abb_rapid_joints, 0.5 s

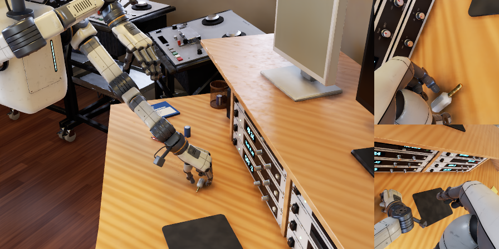R joints 114 7 -84 92 -103 95 -96, 437 74 398, 0 0 -100, 100 0 0, 96, tips 15 -12 123, 21 106 124, 4 106 125, -13 107 122, -28 104 102. L joints 43 3 -39 49 -9 -67 47, 584 146 19, -7 24 -97, -96 -28 0, 21, tips 15 -22 125, 15 -72 126, 7 -43 74, -10 -40 66, -21 -39 59. Torso joints 589. Camera 1234 -877 916, -49 72 -49, 83 55 -2
T_ROB_R: MoveAbsJ [113.9,6.7,-83.7,92.0,-102.8,95.1,-95.9], vmax, fine, tool0;
T_ROB_R: g_MoveTo 96.0;
T_ROB_R: Set_thumb [14.9,-12.0,123.1];
T_ROB_R: Set_index [21.1,105.6,124.2];
T_ROB_R: Set_middle [3.9,106.3,125.3];
T_ROB_R: Set_ring [-12.6,106.7,121.6];
T_ROB_R: Set_little [-28.2,104.3,102.2];
T_ROB_L: MoveAbsJ [43.3,3.3,-38.6,49.1,-9.1,-67.3,46.7], vmax, fine, tool0;
T_ROB_L: g_MoveTo 20.6;
T_ROB_L: Set_thumb [14.8,-21.9,124.9];
T_ROB_L: Set_index [14.8,-71.8,125.8];
T_ROB_L: Set_middle [6.6,-43.2,73.9];
T_ROB_L: Set_ring [-9.9,-40.0,65.9];
T_ROB_L: Set_little [-21.1,-38.7,59.2];
Set_torso [588.6];

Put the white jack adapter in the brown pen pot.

T_ROB_L: MoveAbsJ [43.2,3.2,-38.7,48.7,-9.4,-66.9,47.0], vmax, fine, tool0;
T_ROB_L: g_MoveTo 10.4;
T_ROB_L: Set_thumb [14.8,-29.9,124.9];
T_ROB_L: Set_index [14.8,-64.8,125.8];
T_ROB_L: Set_middle [5.7,-43.4,73.2];
T_ROB_L: Set_ring [-9.9,-40.0,66.1];
T_ROB_L: Set_little [-20.8,-38.7,59.2];
